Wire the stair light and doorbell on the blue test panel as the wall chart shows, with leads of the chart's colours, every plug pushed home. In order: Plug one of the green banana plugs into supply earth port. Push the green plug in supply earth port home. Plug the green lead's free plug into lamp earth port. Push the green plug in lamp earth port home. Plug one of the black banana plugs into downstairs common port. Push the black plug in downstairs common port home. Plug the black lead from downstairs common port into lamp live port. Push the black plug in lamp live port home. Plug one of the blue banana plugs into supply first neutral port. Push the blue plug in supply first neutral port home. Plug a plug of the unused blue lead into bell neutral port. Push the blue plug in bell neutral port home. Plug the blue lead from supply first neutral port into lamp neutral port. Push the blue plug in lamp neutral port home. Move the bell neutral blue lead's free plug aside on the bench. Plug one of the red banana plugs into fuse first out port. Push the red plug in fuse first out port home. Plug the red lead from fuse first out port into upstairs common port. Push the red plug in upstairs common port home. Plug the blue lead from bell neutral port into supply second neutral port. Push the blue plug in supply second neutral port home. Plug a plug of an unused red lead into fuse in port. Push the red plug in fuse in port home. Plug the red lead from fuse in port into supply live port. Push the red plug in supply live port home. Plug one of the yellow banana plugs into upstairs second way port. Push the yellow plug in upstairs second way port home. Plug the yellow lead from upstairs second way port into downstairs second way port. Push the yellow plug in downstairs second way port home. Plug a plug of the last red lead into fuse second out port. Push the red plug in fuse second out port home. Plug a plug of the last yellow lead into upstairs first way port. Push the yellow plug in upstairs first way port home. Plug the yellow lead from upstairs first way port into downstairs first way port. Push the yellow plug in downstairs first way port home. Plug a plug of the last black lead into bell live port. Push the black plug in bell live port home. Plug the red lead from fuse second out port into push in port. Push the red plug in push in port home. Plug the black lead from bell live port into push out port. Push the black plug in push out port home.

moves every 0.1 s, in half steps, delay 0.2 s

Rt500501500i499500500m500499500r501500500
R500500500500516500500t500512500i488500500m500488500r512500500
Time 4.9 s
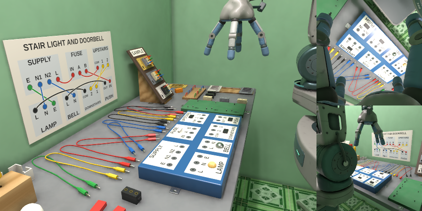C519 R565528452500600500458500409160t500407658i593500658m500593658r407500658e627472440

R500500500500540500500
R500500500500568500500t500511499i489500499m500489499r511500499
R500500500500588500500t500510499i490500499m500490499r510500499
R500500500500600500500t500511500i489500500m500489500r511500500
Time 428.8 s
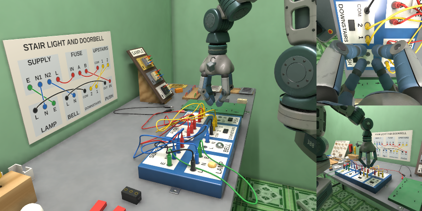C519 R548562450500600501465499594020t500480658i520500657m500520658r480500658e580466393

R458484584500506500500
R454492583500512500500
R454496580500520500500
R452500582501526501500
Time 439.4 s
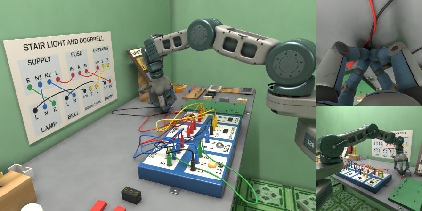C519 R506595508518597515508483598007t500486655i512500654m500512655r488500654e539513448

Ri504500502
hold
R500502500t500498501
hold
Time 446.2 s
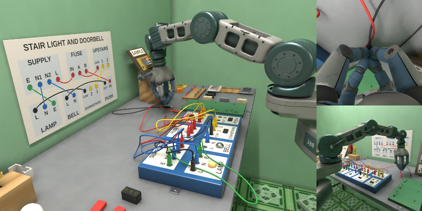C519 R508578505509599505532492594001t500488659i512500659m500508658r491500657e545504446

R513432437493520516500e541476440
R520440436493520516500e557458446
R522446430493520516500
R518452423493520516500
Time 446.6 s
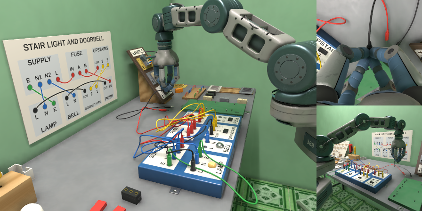C519 R510563492498600500545500589001t500488659i512500659m500508658r491500657e553497433

R517456419493520516500
R514462425496520516500
R510478452496512510500
R504494482
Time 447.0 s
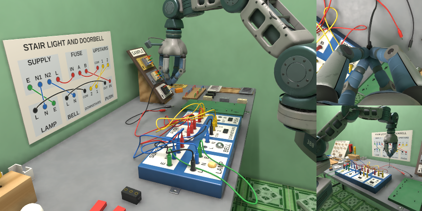C519 R513554478488599499556508583001t500488659i512500659m500508658r491500657e563482419

R500502503
hold
hold
hold
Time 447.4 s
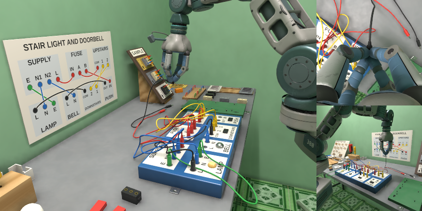C519 R513552474485599498558511581001t500488659i512500659m500508658r491500657e565481418

hold
hold
hold
hold
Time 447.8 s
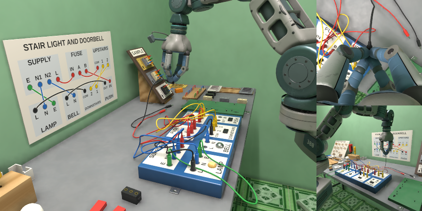C519 R514552474485599497558511581001t500488659i512500659m500508658r491500657e565481418

hold
hold
R503496489500504503500
R505492477499510507500
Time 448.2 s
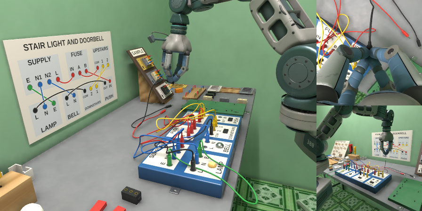C519 R514552474485599497558511581001t500488659i512500659m500508658r491500657e565481418

R509484459499514513500
R510482446499516516500
R511478428499518516500
R514476416499518516500
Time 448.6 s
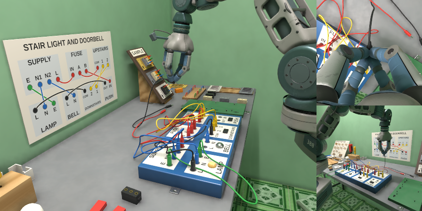C519 R515550466477597499564516575001t500488659i512500659m500508658r491500657e570476410

R515476409500518514500
R515478409500518514500
R513480408502518516500
R514482411502518516500
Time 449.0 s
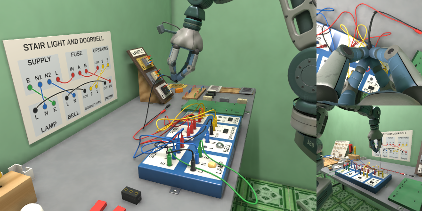C519 R517545450468595502571523567001t500488659i512500659m500508658r491500657e579469390

R513482408502518516500
R513484408502518516500
R515486406503518514500
R515490406503518514500
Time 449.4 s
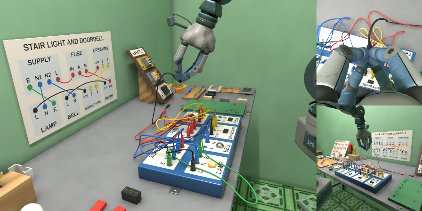C519 R519541431457590509576531557001t500488659i512500659m500508658r491500657e591465368

R515494406503518514500
R516502408505518513500
R522526422505518513500e581502450
R527548446506516514500
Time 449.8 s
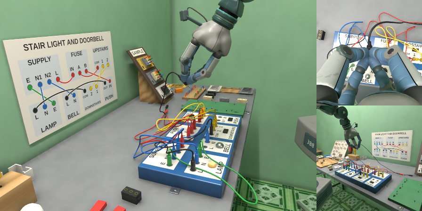C519 R523539411449584517579538548001t500488659i512500659m500508658r491500657e607465350

R531562491506518514500
R530570529507518513500e503496517
R525580538507518513500e487496540
R522586526509518514500e476504551
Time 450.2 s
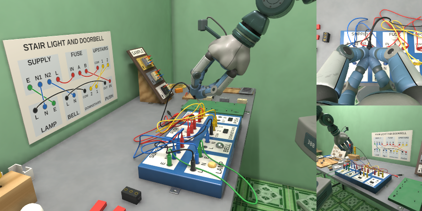C519 R529552405443577529581545538001t500488659i512500659m500508658r491500657e615465348

R512590511509520514500e463514550
R506590500510518513500e446524545
R503578497509514511500e443528534
R501564496506510508500e444534524
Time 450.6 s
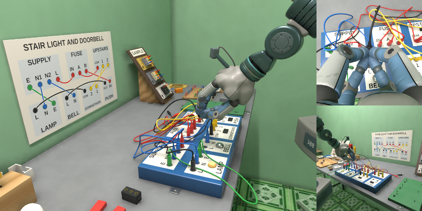C519 R532568409441570540581551531001t500488659i512500659m500508658r491500657e607467358

R500546497e458526515
R499528499e471516511
R500514500e487508505
R500506500
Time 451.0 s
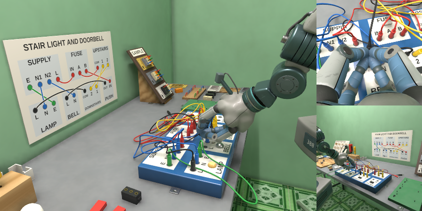C519 R532579408440566546580554528001t500488659i512500659m500508658r491500657e598472362

hold
hold
R501506499500502500500i468500478m500472480r527500481
R504512496t500521488i470500481m500474483r524500484
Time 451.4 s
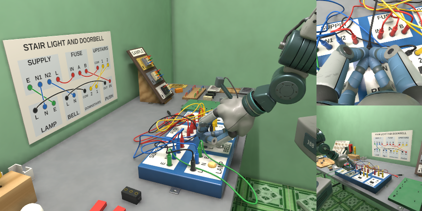C519 R532581408440566546580553528001t500488659i512500659m500508658r491500657e598473362

R504512496t500519489i472500482m500476484r522500485
R503510500i474500483m500477485r521500486
R501508499t500518490i475500484m500478486r520500487
R500506500t500517491i475500485m500479487r520500488
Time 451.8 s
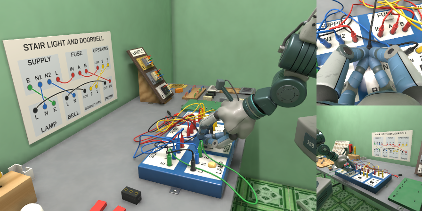C519 R533583408440566546580553527001t500488659i512500659m500508658r490500657e595474362

R501506499i476500485r519500488
R501506499i476500486m500480487
R503502497
R507500493t500516491i477500486r518500489e511502494
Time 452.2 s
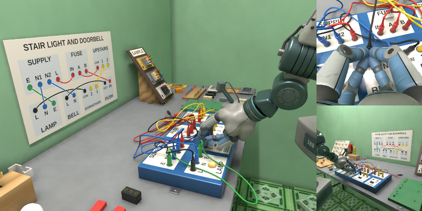C519 R533584407440566546580554527001t500488659i512500659m500508658r490500657e595475363

R508498491m500480488e515502493
R511500491e514502494
R510502493t500514493i479500488m500483490r515500491
R510502493t500515492i478500487m500482489r516500490
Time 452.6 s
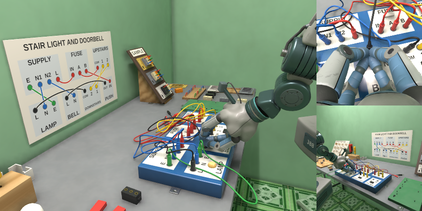C519 R535583406440565546580554527001t500488659i513500660m500508658r490500657e597475361

R508502494t500516491i476500486m500480488r518500489
hold
hold
hold
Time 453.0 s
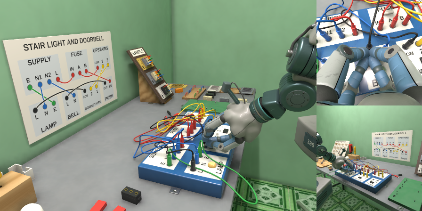C519 R536583405440565546580554527001t500488659i513500660m500508658r490500657e598474361

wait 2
R500504500t500520489i471500482m500476484r523500485
R501506499t500530479i457500465m500462468r537500470
R501508499t500538470i448500449m500452452r546500454
R501508499t500538469i447500447m500453451
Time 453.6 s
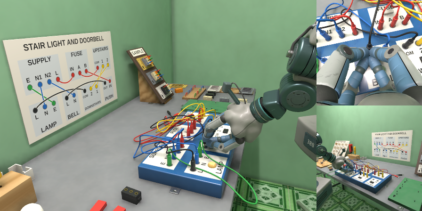C519 R536584405440565546580554527001t500488659i513500660m500508658r490500657e598475361

R501510499r546500454
Rt500538470i448500449m500454453r545500455
Rt500529479i457500464m500464468r536500469
R500504500t500510492i481500486m500488489r513500490
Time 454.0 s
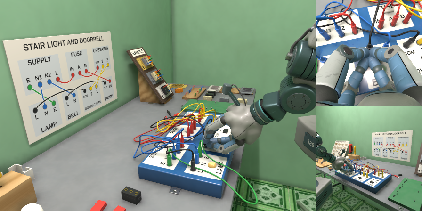C519 R536585405440565546580554527000t500488659i513500660m500507657r491500657e597475361

Rt500496498i502500497m500508499r494500500
Rt500494499i505500498m500510501r492500501
Rt500494500i505500499m500509502
Rt500496501m500510503
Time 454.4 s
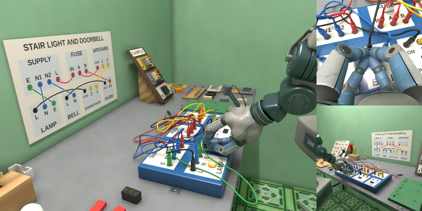C519 R536585405440565546580554527005t500485657i514500657m500510655r486500657e596475361

Rt500499500m500511503
R500502503500498497500t500497500i504500500m500516504r496500500
R500502506493494487500m500518504
R499500507484488479500t500496500i505500500m500521505r495500500
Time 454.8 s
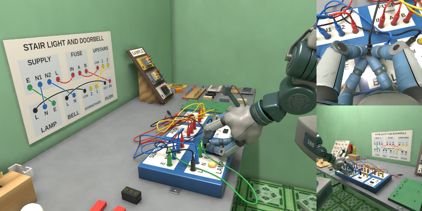C519 R536585404440566546580553528011t500481657i518500657m500512654r482500657e597475361

R496498510481484474500i505500500m500521505
R495496511482482472500i504500501m500522506
R493496513482482472500i503500501m500521506
R492496512482482472500i501500501m500519506
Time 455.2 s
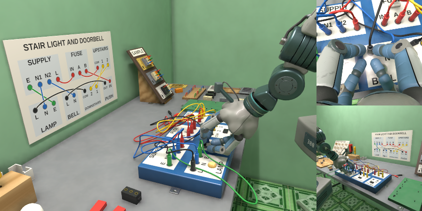C519 R535585405450580532586542531023t500478657i524500657m500520655r478500657e601472364

R492496512484482471500
R490496510484482471500i499500500
R490496510485482469500
R490494510487482468500i498500499m500505502
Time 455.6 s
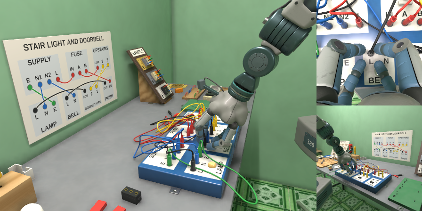C519 R534584407463591519589529537034t500477657i525500658m500530659r477500658e597472367

R490494507488482469500i499500500m500491499
R490496507488484469500t500503500i496500500m500487497r503500500
R492498506491484469500m500486497
R493498504492484470500t500501500i498500499m500492497r502500499
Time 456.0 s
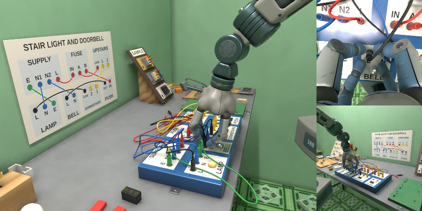C519 R532583408486599505588510547034t500478657i523500658m500531660r478500658e587475371

R497500500494490480500t500506497i489500495m500485494r511500495
R499500499t500500501i499500500m500496499r501500500
Rt500500501r499500501
Rt500502501i500500502m500500502r500500502
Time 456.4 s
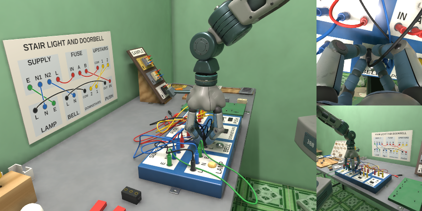C519 R532583408501600500585500553016t500483656i516500655m500517655r485500655e580477373

Rt500505500i497500501m500498501r502500501
Rt500505500m500497501r504500501
Rt500504500i495500500m500496500r504500500
Rt500505500i495500500m500496500r505500500
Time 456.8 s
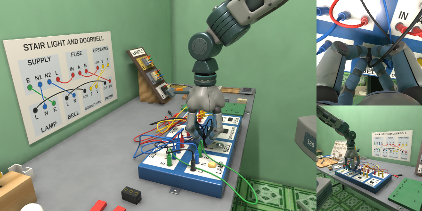C519 R532583408500600500585500553014t500484657i516500657m500518657r484500657e580477373

Rt500505500i495500500m500495500r506500500
Rt500501500i499500500m500499500r501500500
Rt500515492i477500487m500478488r523500487
Rt500528481i459500468m500460470r541500468
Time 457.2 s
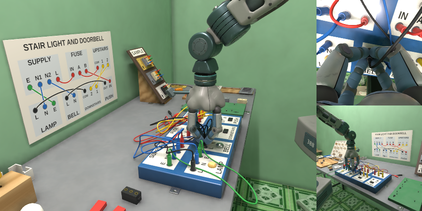C519 R532583408500600500585500553008t500487659i514500659m500515658r486500659e580477373

Rt500536471i450500451m500451453r550500451
Rm500452454
R499506501
R499512501
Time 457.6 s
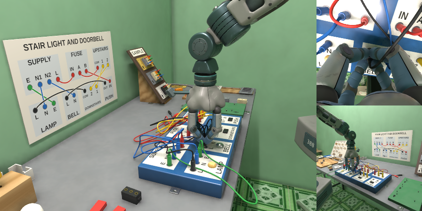C519 R532583408500600500585500553004t500490657i511500658m500513657r488500658e580477373

R500516500t500534473i452500452r548500452
R500520500
R500524500
R500526500
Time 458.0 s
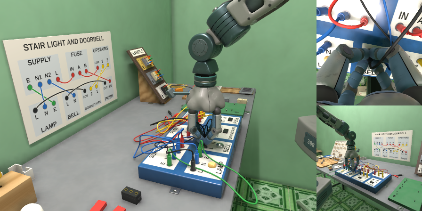C519 R532584408500600500585500553003t500490657i511500657m500512657r489500658e579477374

hold
R499520501
hold
hold
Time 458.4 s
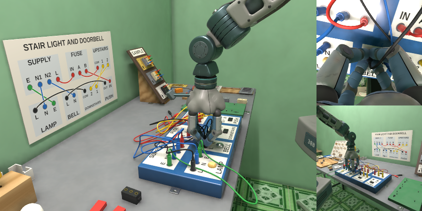C519 R532585408500600500585500553003t500490657i511500657m500512657r488500658e579478374

R499514501t500530478i456500461m500457463r544500461
R499508501t500527481i459500466m500460468r541500466
Rt500520486i468500476m500469477r532500476
Rt500505496i489500492m500488493r511500492
Rt500493500i505500499m500504499r495500499
Rt500492501i507500500m500506500r493500500
Rt500492502i508500501m500506501r493500501
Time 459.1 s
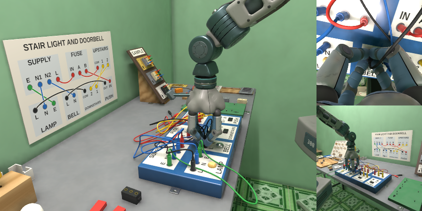C519 R532585408500600500585500553007t500488656i513500657m500514657r487500657e579478374

Rt500496501m500505501
Rt500499500i502500500m500502500r499500500
R500496500t500501500m500500501
R500478500i499500500m500499500
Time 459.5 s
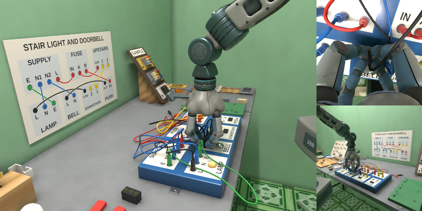C519 R532586408500600500585500553020t500481658i520500658m500520657r480500658e579478374

R500456500
R500434503
R502420507
R500412514
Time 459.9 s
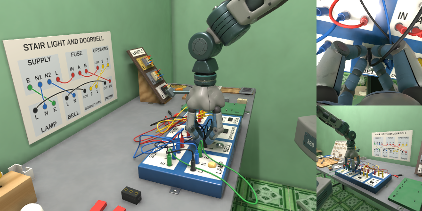C519 R532577408500600500585500553018t500482658i519500657m500519657r481500657e582475372

R499414524
R497430547
R493452571500498500500
R489472587500490500500
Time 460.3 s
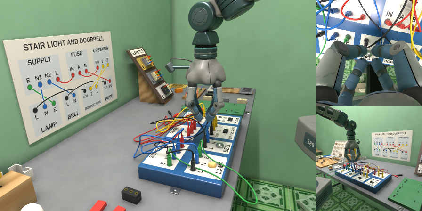C519 R532561412500600500585500553018t500482658i519500658m500519657r481500657e585471371

R487484592499482499500
R487492592500470500500
R487496595500462500500e463528562
R488498594500458500500
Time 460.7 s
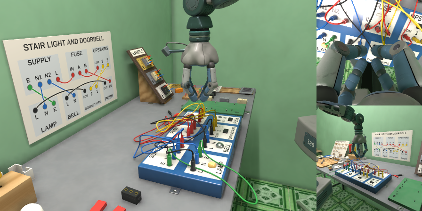C519 R529556430500600500579500561018t500482658i519500658m500519657r481500657e577474381

R488502594500456500500
R487504595501456501500
R487504592501456501500
R487504592501456501500
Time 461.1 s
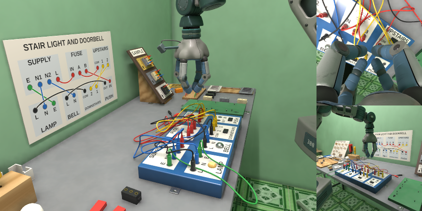C519 R527555450501600500556500583018t500482658i519500658m500519657r481500657e569480396

R487506592500456500500
R488508594500456500500
R488508594500456500500
R487510592501456501500
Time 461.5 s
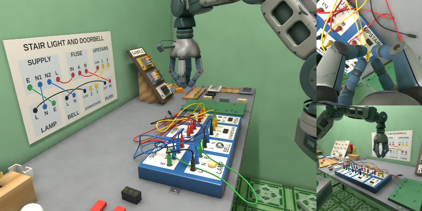C519 R523556472501600500523500597018t500482658i519500658m500519657r481500657e562486412

R485516591501458501500e476542580
R489532581501466501500
R492550570501476501500
R494568547501486501500
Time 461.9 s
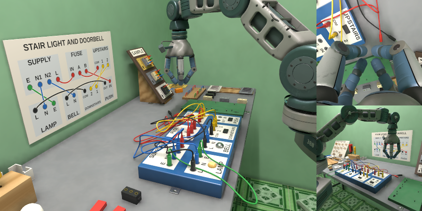C519 R521560491501600500494500600018t500482658i519500658m500519657r481500657e557494429

R495582526
R497580509
R500570503
R500552500
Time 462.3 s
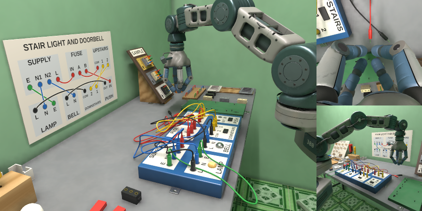C519 R520574498500600500488500599018t500482658i519500658m500519657r481500657e555501436

R499538499500500500500
R500520500
hold
hold
